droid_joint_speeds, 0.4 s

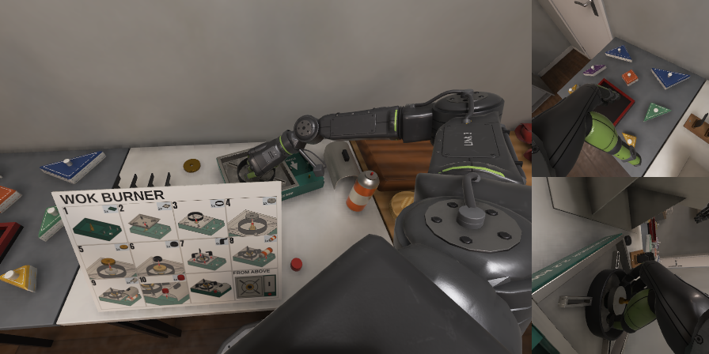R joints 66 72 -93 98 122 -28 -106, 484 -298 62, 54 1 -84, -1 100 0, 33, tips 14 14 124, 15 79 125, 6 45 62, -10 42 56, -22 42 51. L joints 74 41 -35 72 55 -97 52, 615 330 321, -4 -41 -91, -84 -48 25, 96, tips 15 12 123, 21 -106 124, 4 -106 125, -13 -107 122, -28 -104 102. Torso joints 471. Base. Head -36 51. Camera 85 -45 614, 51 -37 -78, -59 -81 0

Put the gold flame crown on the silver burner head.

[0.00, 0.00, 0.00, 0.01, -0.01, 0.00, 0.01, 0.56, 0.002, -0.011, 0.000, 0.000, 0.016, 0.000, 0.000, -0.003, 0.024, 0.002, -0.003, 0.018, -0.002, -0.002, 0.010, 0.00, 0.00, 0.00, 0.00, 0.00, 0.00, 0.00, 0.00, 0.000, 0.000, 0.000, 0.000, 0.000, 0.000, 0.000, 0.000, 0.000, 0.000, 0.000, 0.000, 0.000, 0.000, 0.000, 0.000, 0.000, 0.000, 0.000, 0.00, 0.00]
